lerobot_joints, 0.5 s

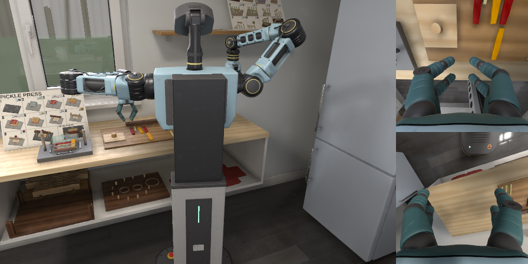R joints -6 137 28 126 -43 76 134, 348 -218 317, 0 0 -100, 0 100 0, 112, tips 19 -66 131, 19 66 131, -19 66 131, -19 -66 131. L joints 109 84 -113 125 -91 86 -34, 374 336 149, -1 2 -100, 28 -96 -2, 25, tips 19 21 131, 19 -20 131, -19 -21 131, -19 21 131. Torso joints 749. Base. Camera -1078 95 656, 92 -9 -38, -9 -100 1
{"right_j1.pos": -6.4, "right_j2.pos": 136.5, "right_j3.pos": 28.0, "right_j4.pos": 125.8, "right_j5.pos": -42.6, "right_j6.pos": 76.0, "right_j7.pos": 134.4, "right_grip.pos": 100, "right_thumb_x.pos": 18.6, "right_thumb_y.pos": -65.9, "right_thumb_z.pos": 131.1, "right_index_x.pos": 18.6, "right_index_y.pos": 65.7, "right_index_z.pos": 131.2, "right_middle_x.pos": -18.6, "right_middle_y.pos": 65.7, "right_middle_z.pos": 131.2, "right_ring_x.pos": -18.6, "right_ring_y.pos": -65.7, "right_ring_z.pos": 131.2, "left_j1.pos": 109.3, "left_j2.pos": 84.2, "left_j3.pos": -113.4, "left_j4.pos": 124.8, "left_j5.pos": -91.3, "left_j6.pos": 86.3, "left_j7.pos": -33.5, "left_grip.pos": 22, "left_thumb_x.pos": 18.5, "left_thumb_y.pos": 20.6, "left_thumb_z.pos": 130.9, "left_index_x.pos": 18.6, "left_index_y.pos": -20.5, "left_index_z.pos": 131.0, "left_middle_x.pos": -18.6, "left_middle_y.pos": -20.6, "left_middle_z.pos": 131.1, "left_ring_x.pos": -18.6, "left_ring_y.pos": 20.7, "left_ring_z.pos": 131.1, "t1.pos": 748.9, "forward.pos": 0.0, "left.pos": 0.0, "turn_left.pos": 0.0}

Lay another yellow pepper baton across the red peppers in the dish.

{"right_j1.pos": -6.3, "right_j2.pos": 136.4, "right_j3.pos": 27.9, "right_j4.pos": 126.0, "right_j5.pos": -42.6, "right_j6.pos": 75.9, "right_j7.pos": 134.5, "right_grip.pos": 100, "right_thumb_x.pos": 18.6, "right_thumb_y.pos": -65.8, "right_thumb_z.pos": 131.2, "right_index_x.pos": 18.6, "right_index_y.pos": 65.7, "right_index_z.pos": 131.2, "right_middle_x.pos": -18.6, "right_middle_y.pos": 65.7, "right_middle_z.pos": 131.2, "right_ring_x.pos": -18.6, "right_ring_y.pos": -65.7, "right_ring_z.pos": 131.2, "left_j1.pos": 99.2, "left_j2.pos": 58.6, "left_j3.pos": -114.6, "left_j4.pos": 116.5, "left_j5.pos": -93.4, "left_j6.pos": 73.0, "left_j7.pos": -16.4, "left_grip.pos": 22, "left_thumb_x.pos": 18.5, "left_thumb_y.pos": 20.3, "left_thumb_z.pos": 130.9, "left_index_x.pos": 18.6, "left_index_y.pos": -20.5, "left_index_z.pos": 131.0, "left_middle_x.pos": -18.6, "left_middle_y.pos": -20.6, "left_middle_z.pos": 131.1, "left_ring_x.pos": -18.6, "left_ring_y.pos": 20.5, "left_ring_z.pos": 131.0, "t1.pos": 749.5, "forward.pos": 0.0, "left.pos": -0.1, "turn_left.pos": 0.0}
